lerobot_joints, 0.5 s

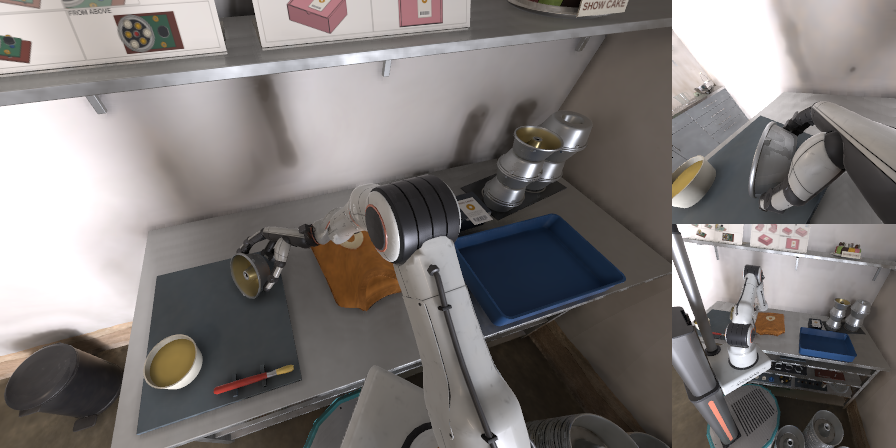R joints -45 49 97 67 70 -90, 280 594 930, -80 26 -55, 33 94 -3, 119, tips 21 -4 177, 33 137 178, 9 136 178, -14 57 94, -30 56 84. Torso joints 583. Base. Head 26 50. Camera 11 193 1645, 58 28 -77, 44 -90 0
{"j1.pos": -45.4, "j2.pos": 48.6, "j3.pos": 96.9, "j4.pos": 67.1, "j5.pos": 69.6, "j6.pos": -90.0, "grip.pos": 87, "thumb_x.pos": 21.3, "thumb_y.pos": -3.9, "thumb_z.pos": 176.8, "index_x.pos": 33.4, "index_y.pos": 136.9, "index_z.pos": 178.3, "middle_x.pos": 8.6, "middle_y.pos": 135.8, "middle_z.pos": 178.0, "ring_x.pos": -13.9, "ring_y.pos": 57.2, "ring_z.pos": 93.6, "little_x.pos": -30.1, "little_y.pos": 55.9, "little_z.pos": 84.4, "t1.pos": 583.4, "forward.pos": 0.0, "left.pos": 0.0, "turn_left.pos": 0.0, "pan.pos": 26.1, "tilt.pos": 50.0}

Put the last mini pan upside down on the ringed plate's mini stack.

{"j1.pos": -45.4, "j2.pos": 48.6, "j3.pos": 96.9, "j4.pos": 67.1, "j5.pos": 69.6, "j6.pos": -90.0, "grip.pos": 82, "thumb_x.pos": 21.4, "thumb_y.pos": -5.5, "thumb_z.pos": 176.7, "index_x.pos": 33.4, "index_y.pos": 129.0, "index_z.pos": 178.2, "middle_x.pos": 8.6, "middle_y.pos": 125.9, "middle_z.pos": 178.0, "ring_x.pos": -14.0, "ring_y.pos": 57.6, "ring_z.pos": 93.2, "little_x.pos": -29.7, "little_y.pos": 55.8, "little_z.pos": 83.9, "t1.pos": 583.5, "forward.pos": 0.0, "left.pos": 0.0, "turn_left.pos": 0.0, "pan.pos": 26.1, "tilt.pos": 50.0}
